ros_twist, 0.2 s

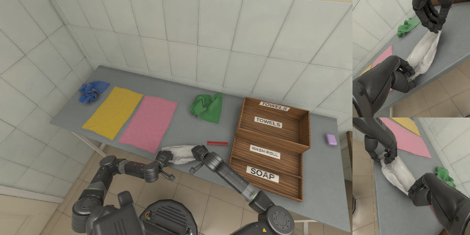R 458 -102 57, 0 0 -100, 65 76 0, 0, tips 15 50 120, 17 58 126, 3 55 125, -12 49 122, -27 52 109. L 403 52 17, 15 -1 -99, -99 6 -15, 16, tips 15 -32 124, 21 -62 125, 4 -64 125, -12 -62 122, -28 -64 109. Base. Camera 140 -170 1010, 48 24 -84, 35 -94 -7

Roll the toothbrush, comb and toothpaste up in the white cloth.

right_twist: {linear: {x: 0.004, y: -0.001, z: -0.002}, angular: {x: 0.00, y: 0.00, z: 0.00}}
right_gripper: {position: 0.000}
right_thumb: {thumb_x: 0.000, thumb_y: 0.000, thumb_z: 0.000}
right_index: {index_x: 0.000, index_y: 0.000, index_z: 0.000}
right_middle: {middle_x: 0.000, middle_y: 0.000, middle_z: 0.000}
right_ring: {ring_x: 0.000, ring_y: 0.000, ring_z: 0.000}
right_little: {little_x: 0.000, little_y: 0.000, little_z: 0.000}
left_twist: {linear: {x: 0.004, y: -0.001, z: -0.002}, angular: {x: 0.00, y: 0.00, z: 0.00}}
left_gripper: {position: 0.000}
left_thumb: {thumb_x: 0.007, thumb_y: -0.067, thumb_z: -0.035}
left_index: {index_x: -0.005, index_y: 0.037, index_z: -0.014}
left_middle: {middle_x: 0.000, middle_y: 0.027, middle_z: -0.011}
left_ring: {ring_x: 0.000, ring_y: 0.009, ring_z: 0.000}
left_little: {little_x: 0.000, little_y: 0.000, little_z: 0.000}
cmd_vel: {linear: {x: 0.000, y: 0.000}, angular: {z: 0.00}}
